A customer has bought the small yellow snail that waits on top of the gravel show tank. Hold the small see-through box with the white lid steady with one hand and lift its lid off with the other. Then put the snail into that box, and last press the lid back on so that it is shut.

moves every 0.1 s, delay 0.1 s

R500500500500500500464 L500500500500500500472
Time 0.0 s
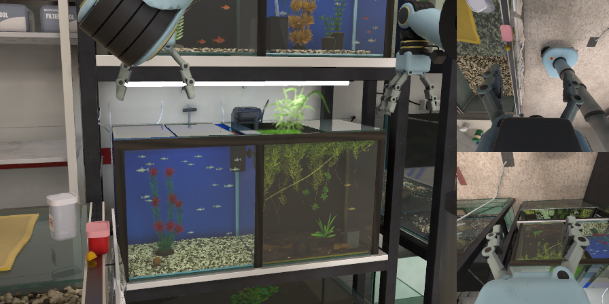C511 R612525535499600500403499475104e632491462 L466513461500600500597500525104e471484387

R496498500500502503500 L499499500
R489496501499505507500 L496499501500499500500
R482494502498508510500 L493498503500498500500
R478493502497511513500 L490498504500498500500
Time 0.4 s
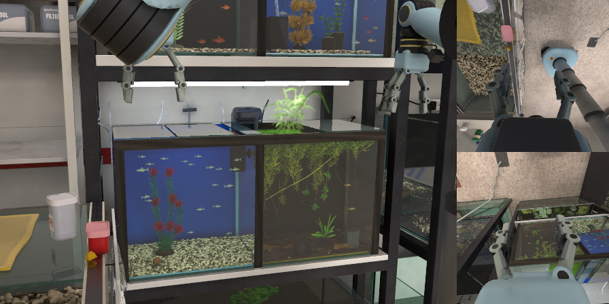C511 R609524536493600500402493479071e633491462 L465513461500600500597500526076e471484387

R476492502496512514500 L487498505500497500500
R476492503495513515500 L485498505500497500500
R477492503494513515500 L483497506500496500500
R478493502493513514500 L481496507500496500500
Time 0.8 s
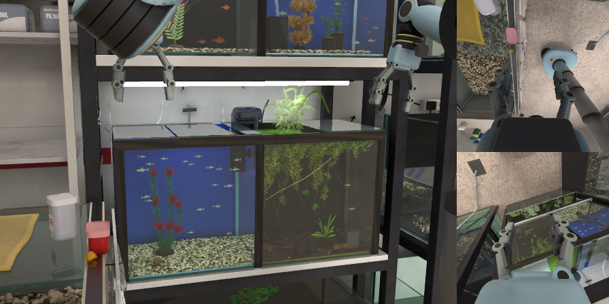C511 R599521537473596496404473497068e634489465 L460512464500600500596500530076e469482389

R478492502492512514500 L479496508500496501500
R478492502492512513500 L478497508501495501500
R478492502491512513500 L478497508501495500500
R479493502490512513500 L478496508500495500500
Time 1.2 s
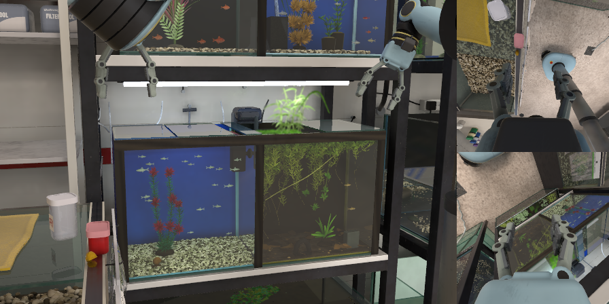C511 R590517538455589492412456518068e635488467 L451511467500600500593500536076e466479393

R480492502490512512500 L477496509500495501500
R480492503490512512500 L478496509500495501500
R480492502489512512500 L478496508500495501500
R481493502488512511500 L478496508500495500500
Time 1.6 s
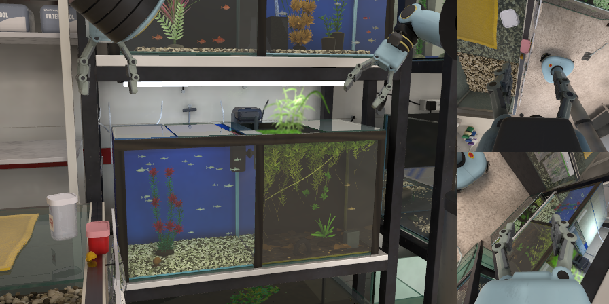C511 R581514539438578489425446540068e635486469 L441509471500600500590500543076e465477398

R481493501488512511500 L478497508500495500500
R481493502488511511500 L478497509500495501500
R482493502487510511500 L479496508500496501500
R482492502487510510500 L481496508501496501500
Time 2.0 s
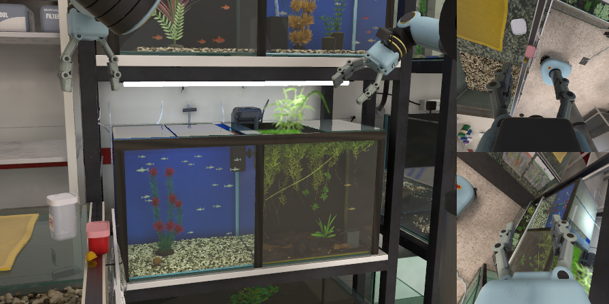C511 R573512540425565487442445560068e635485470 L432508475501600500587500549076e464474404

R482492502487511510500 L482497507500496501500
R482492501486510510500 L483497506500496501500
R483493501486510510500 L483497506500496501500
R483493502486509509500 L485497506501497501500
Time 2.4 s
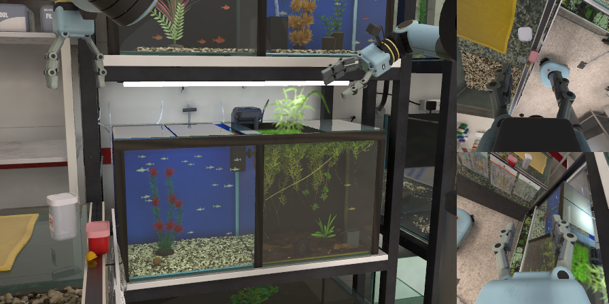C511 R566508541415551487460452578068e634485471 L425507478500600500584500554076e463470411

R484494502485509509500 L486497505500497500500
R483492502485509509500 L487497504500497500500
R484493502485508509500 L489498504
R484493502484508509500 L491498504500498501500
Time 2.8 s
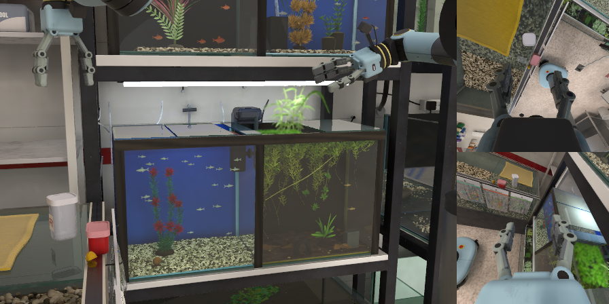C511 R559505542408536489476467591068e632484471 L419506480501600500582499557076e463467416

R484493502484508509500 L492498503500498501500
R484493502484508509500 L493498503500498501500
R485493502485507509500 L493498502
R486493502485507508500 L494498502500499500500
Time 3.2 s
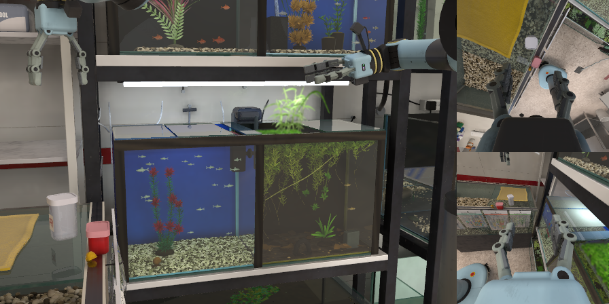C511 R552503543403522492489487599068e629484471 L415505481500600500580500560076e463464419

R488494502487506507500 L496499501
R491496501490504505500 L497499501500499500500
R495497500494502503500
R498498500
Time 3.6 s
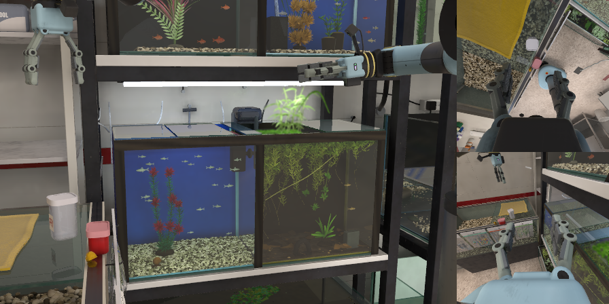C511 R547501544401512496497503600068e627484470 L413505482500600500580500560076e463462421

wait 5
L500499499
hold
hold
hold
R500501499 L501501499
R500506499e500507499 L501505499e500507498
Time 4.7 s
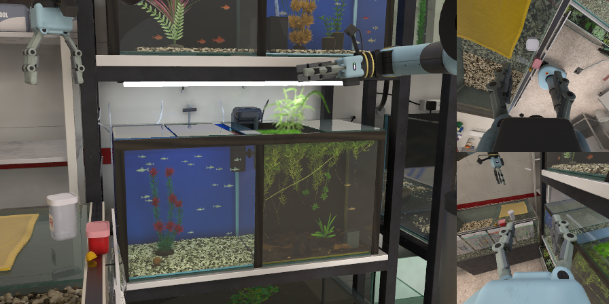C511 R547501544401511497497504600068e627484470 L413505482500600500580500560076e463462421

R500512499e500513499 L500511500e500513499
R500518500e500520500 L500518500e500519499
R500522500e500522500 L500522500e500523499
R500527500e500523501 L501527500e500525499
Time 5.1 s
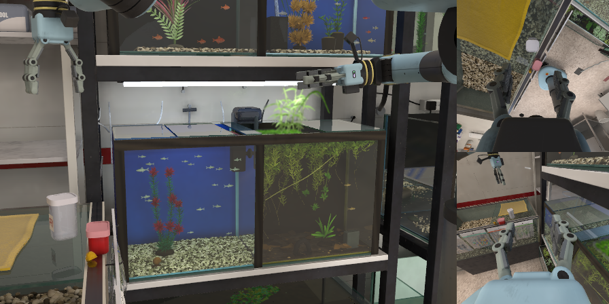C511 R547507544401512497497504600068e626488470 L413511482500600500580500560076e463467421

R501527499e500522501 L500528500e501525499
R501524500e500522500 L500525499e500523499
R501522500e500522500 L500522499e500523499
R500521500e500522500 L500521500e500523499
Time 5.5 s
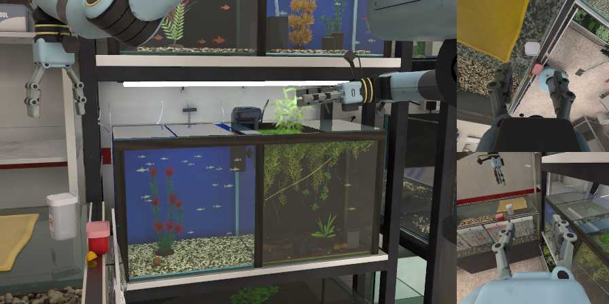C511 R547518544401511497497504600068e627498470 L413522482500600500580500560076e463477421

R500522499e500523500 L500521500e500523499
R500522499e500523499 L501521500e500523499
R500522499e500522500 L501521499e500523499
R500521500e500522500 L500521499e500522499
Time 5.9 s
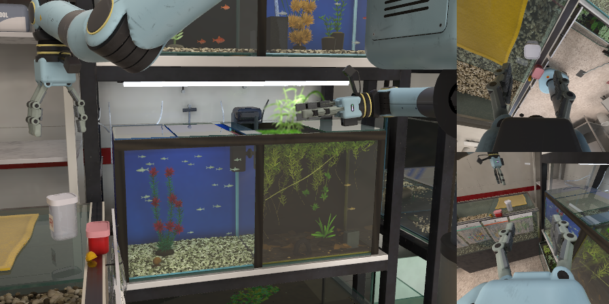C511 R547527544401511497497504600068e626507470 L414531482500600500580500561076e463487421

R500520500e500523500 L500521500e499522499
R501521500e500523499 L500521500e499523499
R501522499e500523500 L500522500e500523499
R501522499e500523500 L500521500e500522499
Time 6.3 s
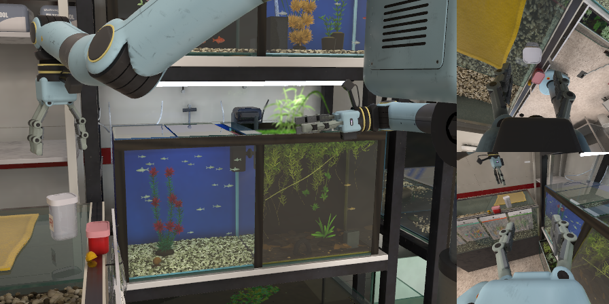C511 R547536544401512497497504600068e626517470 L413540482500600500580500561076e463496421

R500521500e500523500 L500521500e500522499
R500518500e500523499 L500518500e499522499
R500513500e500522499 L500513499e498520499
R500507499e500514499 L501506500e499512499
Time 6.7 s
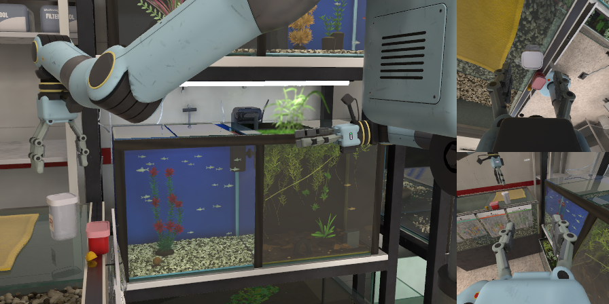C511 R547545544401512497497504600068e627526470 L413549482500600500580500561076e462505421

hold
hold
R501500500
L500501499
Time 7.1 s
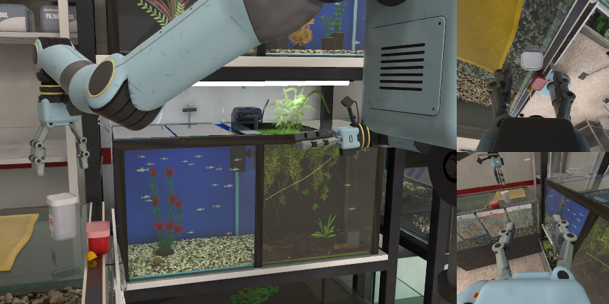C511 R547546544401511497497504600068e626530470 L414550482500600500580500561076e462508421

hold
L500504499501500500496
L499510500
L499517500500499500500
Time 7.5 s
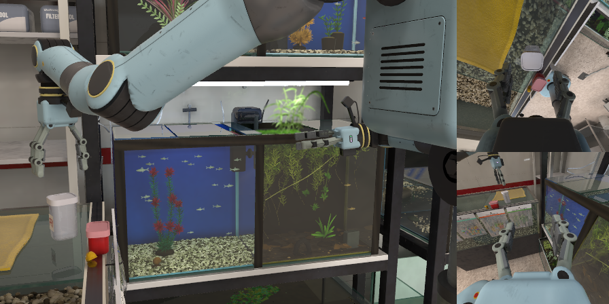C511 R547546544401511497497504600068e627530470 L413551482500600501580499560073e462508420

L499523500
L499524499
L499521499
L500515500
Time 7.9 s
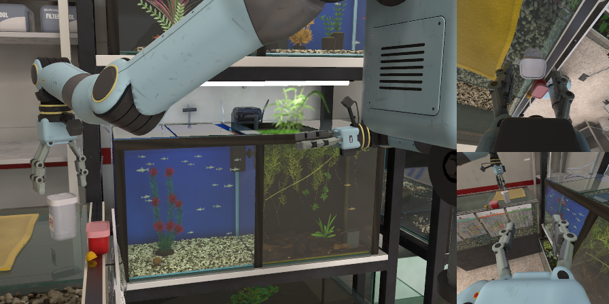C511 R547546544401512497497504600068e627530470 L413560482501600500579500561072e463510421

L501511500
L500507500
hold
hold
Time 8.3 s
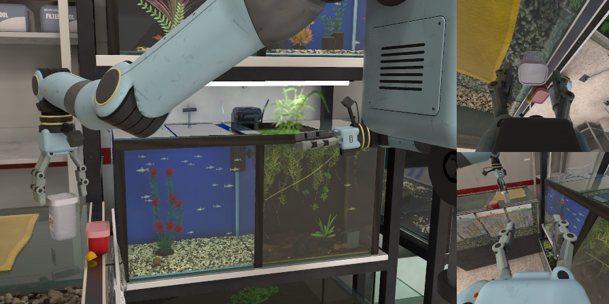C511 R547546544401511497497504600068e627530470 L413565482500600500579500561072e464511421

hold
L500499499500500501466
hold
hold
L501500500
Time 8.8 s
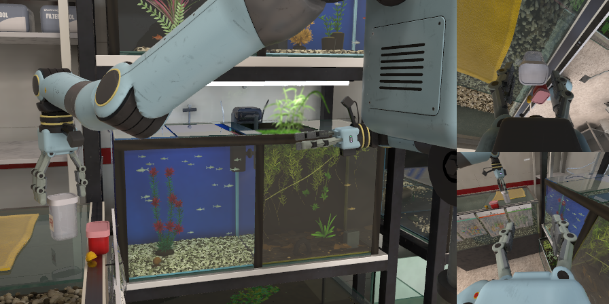C511 R547546544401511497497504600068e627530470 L413564482499600500579500561064e465511421

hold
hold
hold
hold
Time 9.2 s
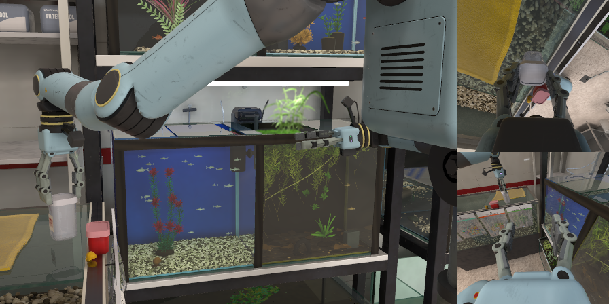C511 R547546544401511497497504600068e627530470 L413564482499600500579500561048e465511421

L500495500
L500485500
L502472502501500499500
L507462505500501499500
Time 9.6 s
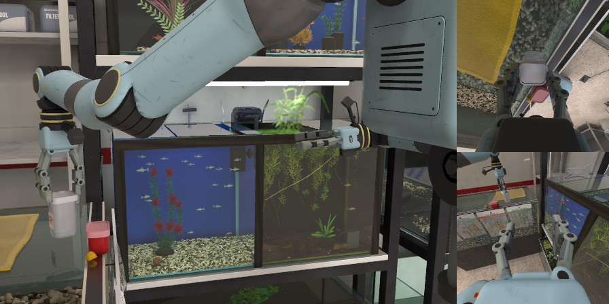C511 R547546544401511497497504600068e627530470 L413562482499600500579500561048e464511421

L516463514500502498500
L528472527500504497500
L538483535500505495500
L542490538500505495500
